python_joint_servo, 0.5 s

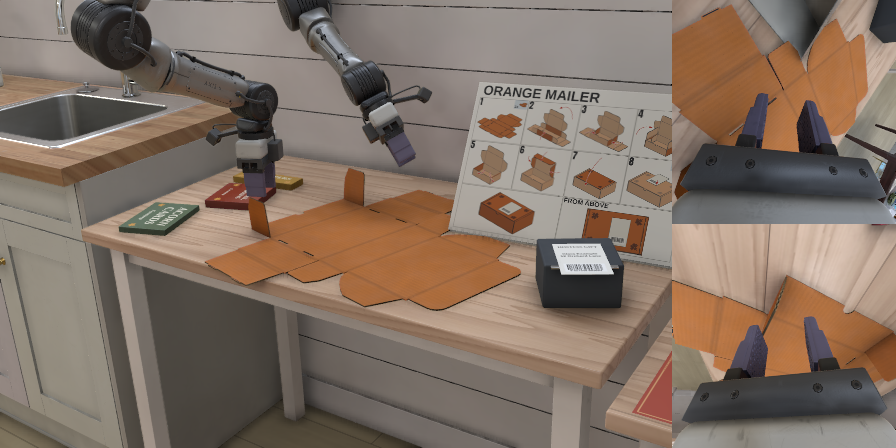R joints -33 16 -42 98 -12 -64 61, 40 -98 880, 0 1 -100, 21 98 1, 44. L joints 9 16 -68 82 -7 -38 -97, 327 -25 908, 46 -40 -79, -1 -90 45, 36. Torso joints 683. Base. Camera 311 -1628 1395, -8 93 -36, 100 6 -6
right.servo_j([-0.571, 0.273, -0.738, 1.715, -0.213, -1.122, 1.063])
right.gripper.move(0.044)
left.servo_j([0.150, 0.273, -1.186, 1.431, -0.129, -0.664, -1.695])
left.gripper.move(0.036)
torso.move(0.683)
base.move(0.000, 0.000, 0.000)

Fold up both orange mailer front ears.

right.servo_j([-0.664, 0.192, -0.600, 1.723, -0.257, -1.074, 1.296])
left.servo_j([0.223, 0.164, -1.159, 1.063, -0.329, -0.160, -1.737])
